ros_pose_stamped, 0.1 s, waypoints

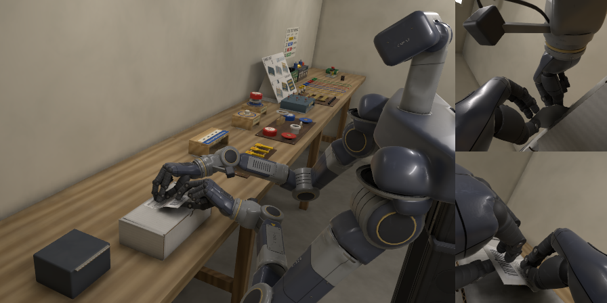R 604 -25 948, 39 54 -75, 62 45 65, 0, tips 15 45 123, 24 50 126, 7 51 126, -10 41 61, -21 40 56. L 533 -11 965, 90 20 -38, -40 9 -91, 6, tips 15 -36 123, 23 -57 124, 6 -57 126, -10 -43 56, -22 -41 51. Base. Camera 237 868 1495, 19 -91 -38, -97 -24 9
right_pose: {position: {x: 0.6044, y: -0.0251, z: 0.9476}, orientation: {x: 0.392, y: 0.848, z: 0.351, w: 0.065}}
right_gripper: {position: 0.0000}
right_thumb: {thumb_x: 0.0154, thumb_y: 0.0453, thumb_z: 0.1227}
right_index: {index_x: 0.0243, index_y: 0.0500, index_z: 0.1257}
right_middle: {middle_x: 0.0070, middle_y: 0.0512, middle_z: 0.1260}
right_ring: {ring_x: -0.0101, ring_y: 0.0410, ring_z: 0.0613}
right_little: {little_x: -0.0212, little_y: 0.0399, little_z: 0.0555}
left_pose: {position: {x: 0.5334, y: -0.0114, z: 0.9649}, orientation: {x: -0.600, y: 0.575, z: -0.309, w: 0.463}}
left_gripper: {position: 0.0060}
left_thumb: {thumb_x: 0.0147, thumb_y: -0.0363, thumb_z: 0.1232}
left_index: {index_x: 0.0230, index_y: -0.0574, index_z: 0.1242}
left_middle: {middle_x: 0.0061, middle_y: -0.0572, middle_z: 0.1260}
left_ring: {ring_x: -0.0103, ring_y: -0.0429, ring_z: 0.0565}
left_little: {little_x: -0.0218, little_y: -0.0414, little_z: 0.0513}
base: {forward: 0.0000, left: 0.0000, turn_left: 0.000}

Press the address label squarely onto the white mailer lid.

right_pose: {position: {x: 0.6043, y: -0.0239, z: 0.9399}, orientation: {x: 0.397, y: 0.849, z: 0.342, w: 0.058}}
right_gripper: {position: 0.0006}
right_thumb: {thumb_x: 0.0153, thumb_y: 0.0471, thumb_z: 0.1223}
right_index: {index_x: 0.0220, index_y: 0.0430, index_z: 0.1232}
right_middle: {middle_x: 0.0058, middle_y: 0.0439, middle_z: 0.1229}
right_ring: {ring_x: -0.0102, ring_y: 0.0410, ring_z: 0.0613}
right_little: {little_x: -0.0214, little_y: 0.0397, little_z: 0.0547}
left_pose: {position: {x: 0.5334, y: -0.0115, z: 0.9642}, orientation: {x: -0.599, y: 0.576, z: -0.310, w: 0.462}}
left_gripper: {position: 0.0052}
left_thumb: {thumb_x: 0.0146, thumb_y: -0.0375, thumb_z: 0.1233}
left_index: {index_x: 0.0231, index_y: -0.0576, index_z: 0.1246}
left_middle: {middle_x: 0.0060, middle_y: -0.0564, middle_z: 0.1260}
left_ring: {ring_x: -0.0106, ring_y: -0.0424, ring_z: 0.0561}
left_little: {little_x: -0.0209, little_y: -0.0400, little_z: 0.0523}
base: {forward: -0.0001, left: 0.0008, turn_left: 0.000}
